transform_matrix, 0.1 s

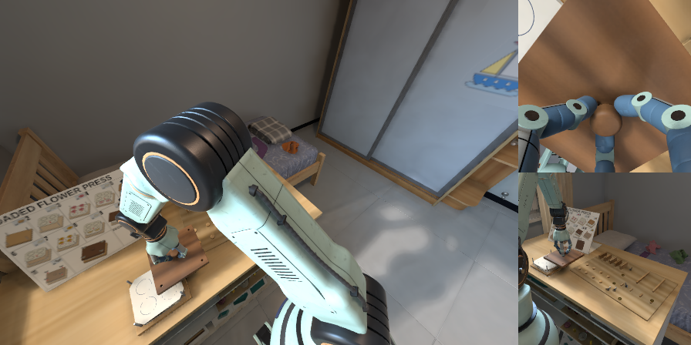R 413 246 114, -1 -1 -100, 22 -98 1, 21, tips 0 -16 146, 16 9 145, -18 11 146. Base. Camera 37 161 751, 57 -43 -70, -60 -80 0
matrix: 0.976 0.216 -0.006 0.413 0.216 -0.976 -0.011 0.246 -0.008 0.009 -1.000 0.114; gripper: 0.021; thumb: 0.000 -0.016 0.146; index: 0.016 0.009 0.145; middle: -0.018 0.011 0.146
base: 0.000 0.000 0.000

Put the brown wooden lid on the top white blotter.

matrix: 0.973 0.233 -0.007 0.393 0.233 -0.973 0.001 0.299 -0.007 -0.003 -1.000 0.113; gripper: 0.006; thumb: 0.000 0.008 0.131; index: -0.012 -0.007 0.126; middle: 0.013 -0.008 0.124
